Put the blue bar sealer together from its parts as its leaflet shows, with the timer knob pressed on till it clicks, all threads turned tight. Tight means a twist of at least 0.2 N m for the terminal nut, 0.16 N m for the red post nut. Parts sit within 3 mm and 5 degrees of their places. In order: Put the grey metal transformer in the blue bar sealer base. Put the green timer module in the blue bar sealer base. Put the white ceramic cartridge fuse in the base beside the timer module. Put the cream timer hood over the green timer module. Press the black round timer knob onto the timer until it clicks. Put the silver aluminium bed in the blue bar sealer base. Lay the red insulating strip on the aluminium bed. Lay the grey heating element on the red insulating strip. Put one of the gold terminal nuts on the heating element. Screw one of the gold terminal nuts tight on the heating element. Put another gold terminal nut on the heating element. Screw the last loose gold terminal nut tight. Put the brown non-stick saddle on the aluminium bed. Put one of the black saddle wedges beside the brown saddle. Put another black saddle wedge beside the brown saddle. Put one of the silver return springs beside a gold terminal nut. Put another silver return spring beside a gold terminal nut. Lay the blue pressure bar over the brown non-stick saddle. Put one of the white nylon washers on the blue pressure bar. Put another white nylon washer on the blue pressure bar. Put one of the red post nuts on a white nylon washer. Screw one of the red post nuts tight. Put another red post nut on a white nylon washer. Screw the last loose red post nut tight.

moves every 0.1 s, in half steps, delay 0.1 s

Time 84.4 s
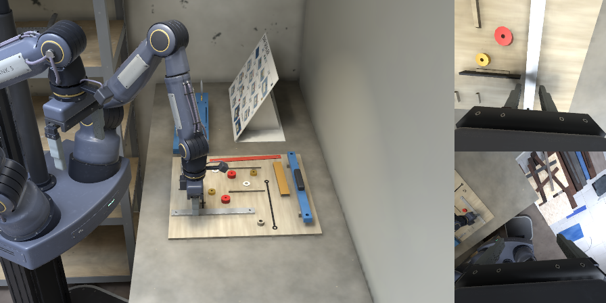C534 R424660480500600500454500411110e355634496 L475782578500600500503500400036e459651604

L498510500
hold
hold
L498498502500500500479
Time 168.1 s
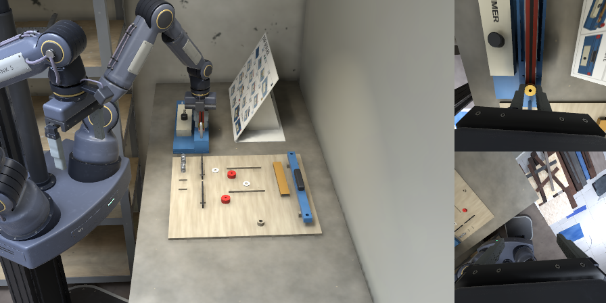C534 R424660480500600500454500411110e355633496 L476768679500600500599500484022e446647642

L498502498500618500500
L498502498500620500500
L496502498500622500500
L496502498500620500500
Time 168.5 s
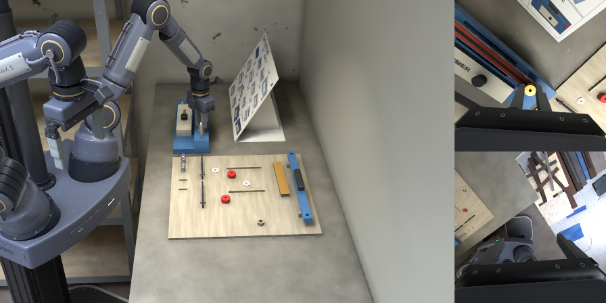C534 R424660480500600500454500411110e355633496 L476768679500600500551500414022e442647647

L496500498500620500500
L498500498500618500500
L498500498500620500500
L498500500500622500500
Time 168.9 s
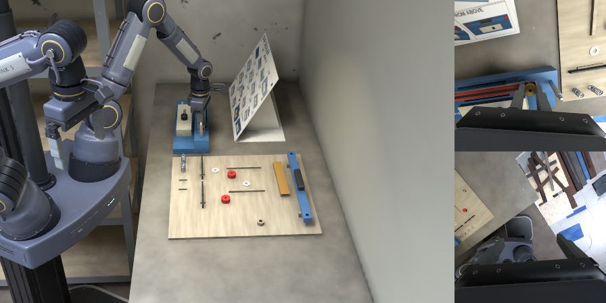C534 R424660480500600500454500411110e355633496 L476768679500600500467500406022e439647650

L496500500500622500500
L496500500500618500500
L498500500500616500500
L498500500500620500500
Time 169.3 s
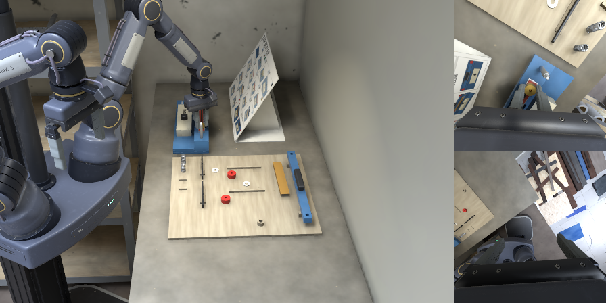C534 R424660480500600500454500411110e355633496 L476768679500600500406500465022e436647653

L498500500500618500500
L498500500500620500500
L498500500500614500510
L498500500500582500509
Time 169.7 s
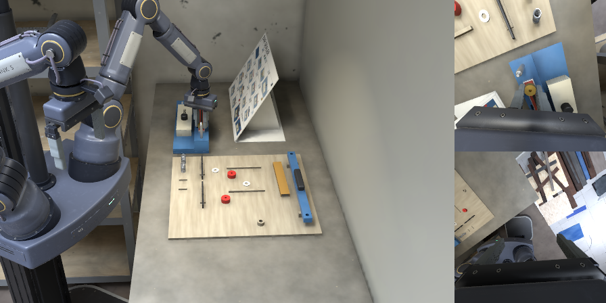C534 R424660480500600500454500411110e355633496 L476768679500600500413500550022e433648656

L498500500500550500500
L498500500500522500500
hold
hold
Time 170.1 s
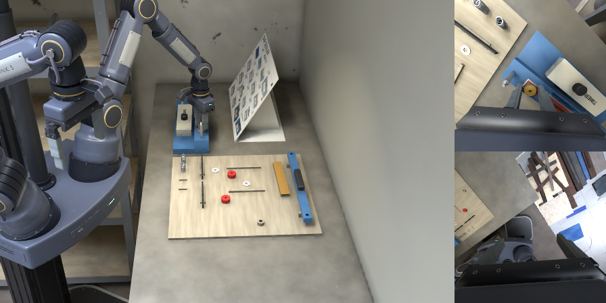C534 R424660480500600500454500411110e355633496 L476768679500600500442500582032e432648658

hold
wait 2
L498498498500454500500
L498498498500408500500
L498498498500388500500
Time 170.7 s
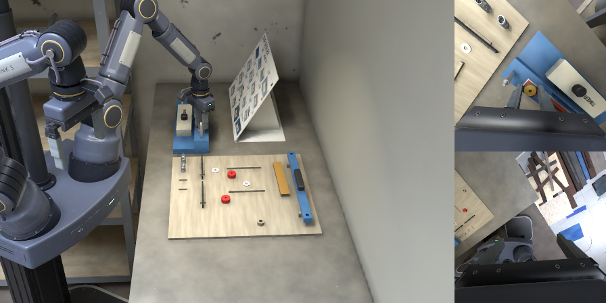C534 R424660480500600500454500411110e355633496 L476768679500600500432500574031e432648658

L498498500500384500500
L498498500500384500500
L498498500500384500500
L498498500500386500500
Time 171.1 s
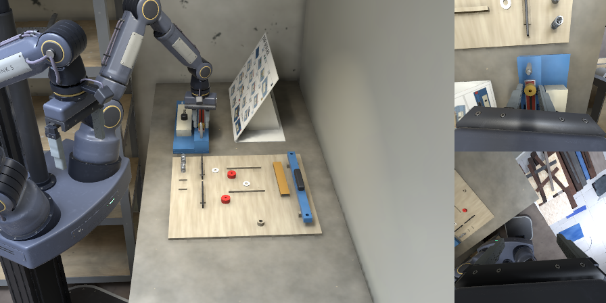C534 R424660480500600500454500411110e355633496 L476768679500600500400500499031e435647655

L498498500500388500500
L496500500500386500500
L496500498500386500500
L498498498500386500500
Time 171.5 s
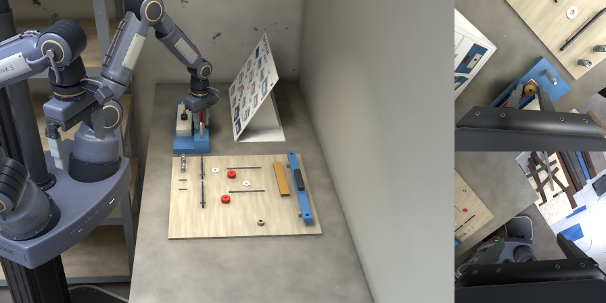C534 R424660480500600500454500411110e355633496 L476768679500600500433500425031e438647652

L498498500500384500500
L498498500500384500500
L498498500500388500500
L498498500500386500500
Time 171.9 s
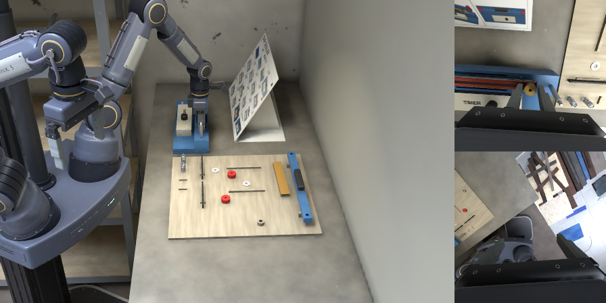C534 R424660480500600500454500411110e355633496 L476768679500600500511500401031e440647648

L498498500500388500500
L498498500500384500500
L498498498500386500500
L498500498500388500500
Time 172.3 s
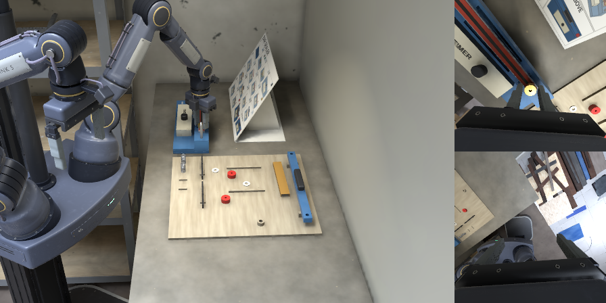C534 R424660480500600500454500411110e355633496 L476768679500600500582500443031e444647644

L498500500500388498500
L498498500500386498500
L496498500498384500500e515504483
L498498500498386500500
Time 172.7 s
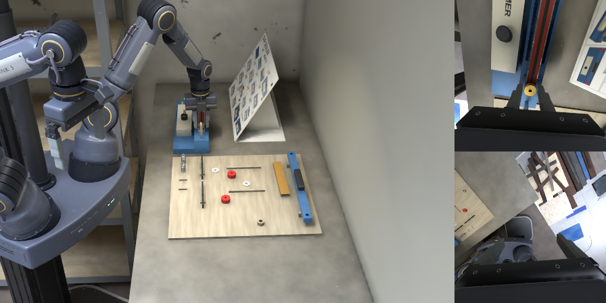C534 R424660480500600500454500411110e355633496 L476768679500600500597500522031e448647640

L498498500500386500500
L498498498500388500500
L496500498500388500500
L496500500500384500500
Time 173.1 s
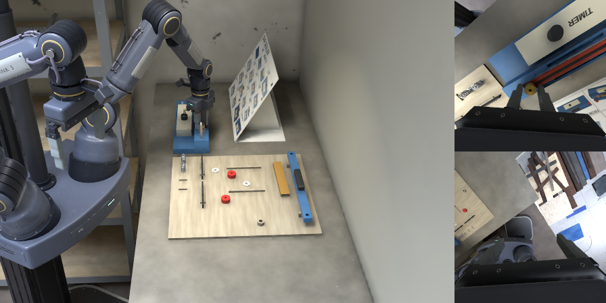C534 R424660480500600500454500411110e355634496 L476768679500600500549500587031e452649635

L498498500500386500500
L498498500500388500500
L498498500500386500500
L498500500500386500500
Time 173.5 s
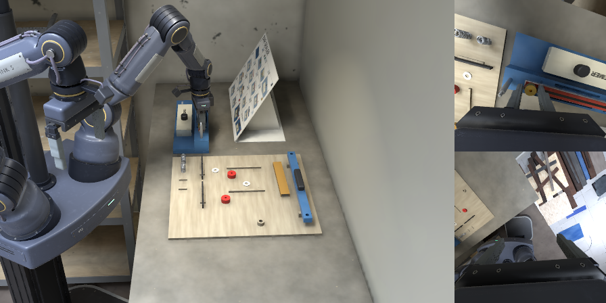C534 R424660480500600500454500411110e355634496 L476768679500600500468500595031e458652629

L498500500500392500480
L498498500500418500500
L498498500500450500500e518516479
L498498500500478500500
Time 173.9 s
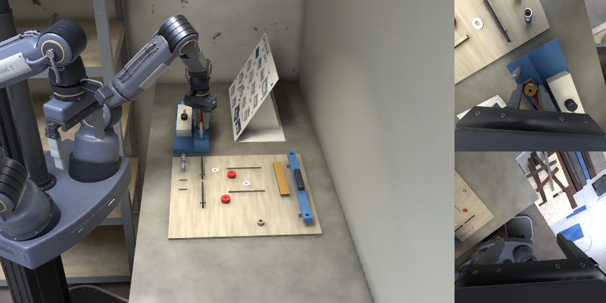C534 R424660480500600500454500411110e355634496 L476768679500600500412500547031e464656622

hold
hold
hold
hold
L498500500500548500500
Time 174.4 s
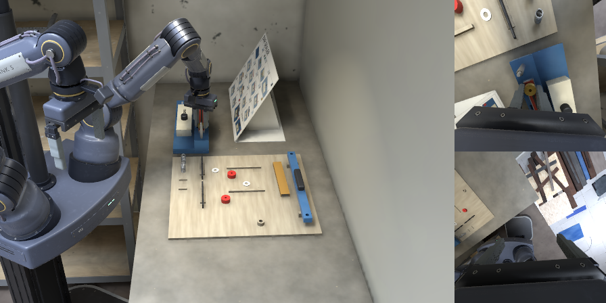C534 R424660480500600500454500411110e355634496 L476768679500600500408500538024e466658621

L498500500500594500500
L498500500500612500500
L498500500500616498500
L498500500500616498500
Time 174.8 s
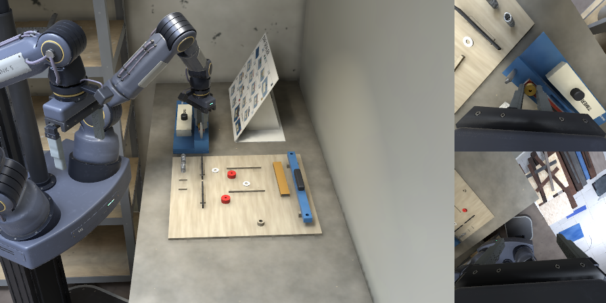C534 R424660480500600500454500411110e355634496 L476768679500600500440500580024e462654625

L498500500500612500500
L498500500500616500500
L498498500500614500500
L498498500500612498500
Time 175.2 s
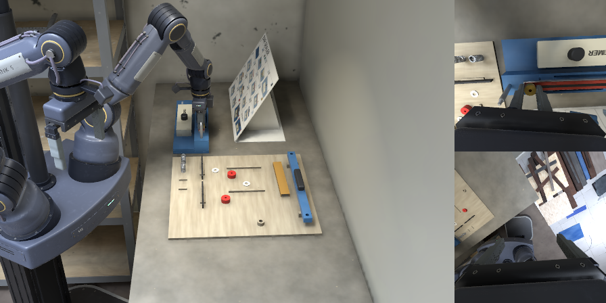C534 R424660480500600500454500411110e355634496 L476768679500600500521500598024e455650632

L498498500500612498500
L498498500500612500500
L498498500500616500500
L498498500500616500500
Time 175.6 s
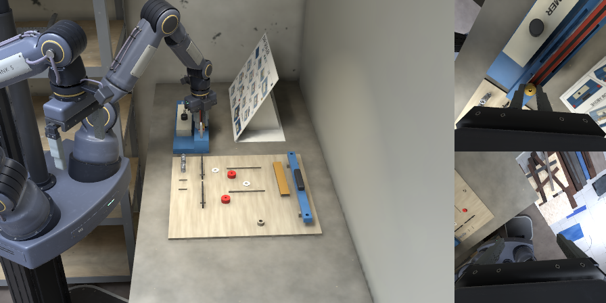C534 R424660480500600500454500411110e355634496 L476768679500600500586500551024e450648638

L498498500500616500500
L498498500500612500500
L498498500500612500500
L498498500500614500500
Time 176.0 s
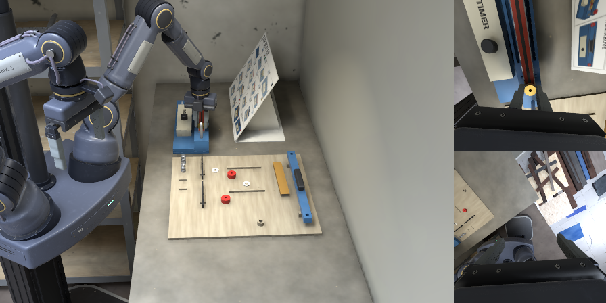C534 R424660480500600500454500411110e355634496 L476768679500600500595500470024e445647643

L498498500500614500500
L498498500500616498500
L498498500500614498500
L498498500500612500500
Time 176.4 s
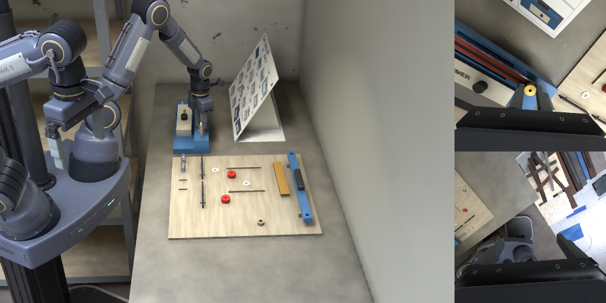C534 R424660480500600500454500411110e355634496 L476768679500600500540500408024e442647647

L498498500500614500500
L498498500500614500500
L498498500500616498500
L498498500500614498500
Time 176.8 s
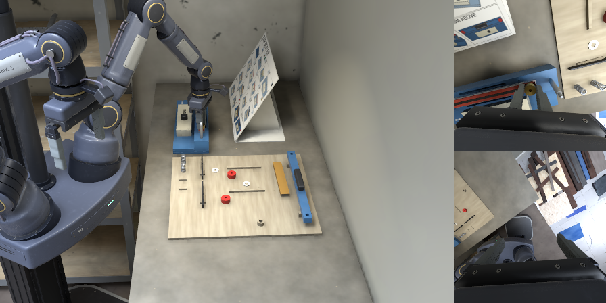C534 R424660480500600500454500411110e355634496 L476768679500600500459500409024e439647650

L498498500502616500500
L498498500502616500500
L498498500500612498500
L498498500500614498500
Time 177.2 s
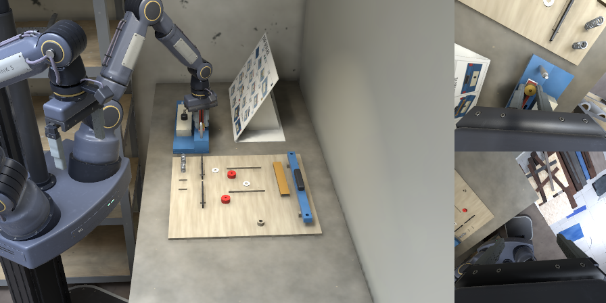C534 R424660480500600500454500411110e355634496 L476768679500600500405500469024e436647653

L498498500500616500500
L498498500500614500500
L498498500500608498510
L498498500500582498508
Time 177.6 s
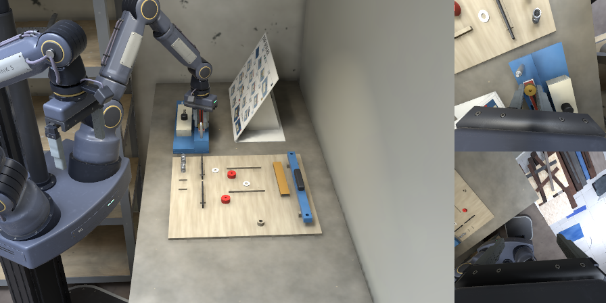C534 R424660480500600500454500411110e355634496 L476768679500600500413500550024e433648656

L498498500500548500500
L498498500500524500500
hold
hold
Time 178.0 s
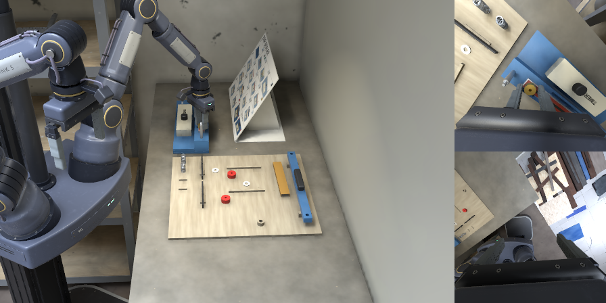C534 R424660480500600500454500411110e355634496 L477768679500600500442500581032e432648658

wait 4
L498498498
hold
L496498498
hold
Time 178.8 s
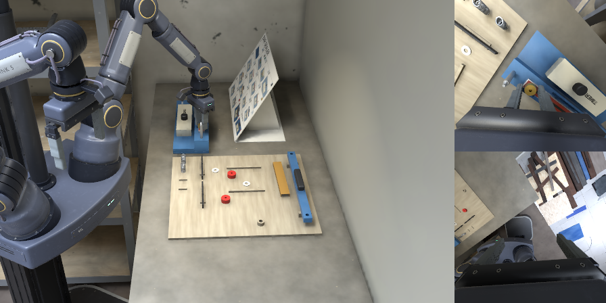C534 R424660480500600500454500411110e355634496 L476768679500600500442500581032e432648658

hold
hold
L498498500500454500500
L498498500500406500500
L500498498500388500500
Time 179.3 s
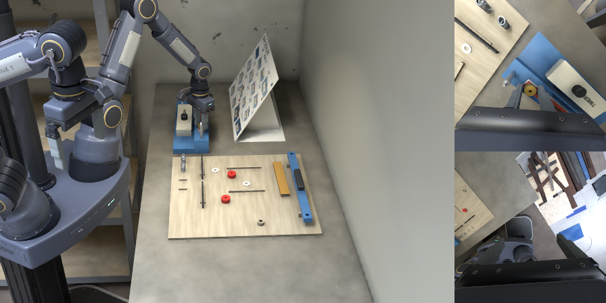C534 R424660480500600500454500411110e355634496 L476768679500600500432500573032e432648657

L498500498500388500500
L498500500500388500500
L498498500500384500500
L498498500500386500500
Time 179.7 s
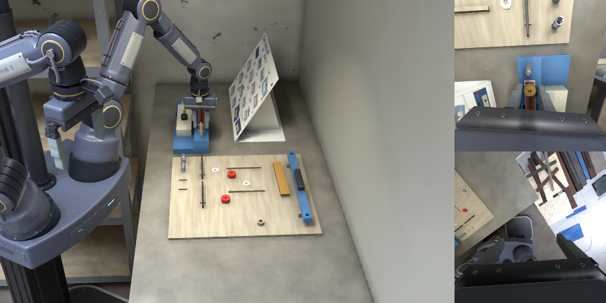C534 R424660480500600500454500411110e355634496 L476768679500600500400500499032e435647654

L498498500500386500500
L498500498500386500500
L498500498500386500500
L498498500500386500500
